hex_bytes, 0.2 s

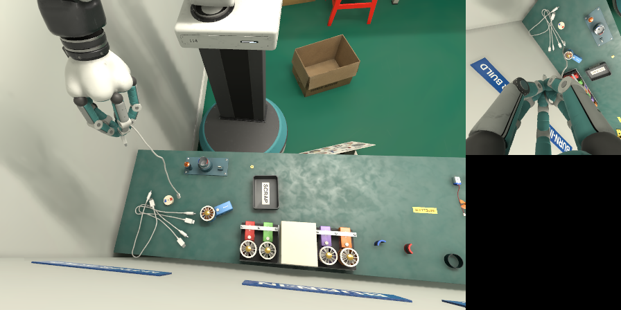R -276 394 235, -16 92 -36, 98 11 -15, 1, tips 0 -8 146, 10 -3 146, 6 7 146, -5 7 144, -8 -2 147. Base. Camera 1681, -12 92 38, 99 13 0

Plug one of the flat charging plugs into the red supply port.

7FBA45799856802668FFF800800800800800800800800800800800800800800800800800800
